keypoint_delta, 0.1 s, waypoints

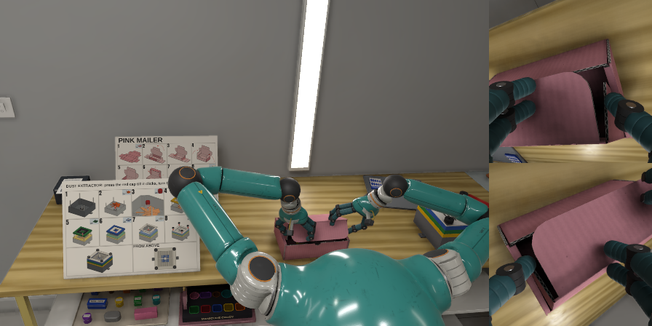R 355 808 1067, -54 81 21, -84 -55 -3, 63, tips 0 -41 146, 12 38 146, -12 41 147. L 199 819 1029, 23 92 31, -94 14 30, 62, tips 0 40 146, 12 -39 147, -12 -40 146. Base. Camera 944, 1 48 88, 100 -3 0

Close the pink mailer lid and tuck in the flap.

R519507518470497467475470480t500496500i500505500m500502500 L499500501497502500506499498t500500500i500500500m500501500 B500500500
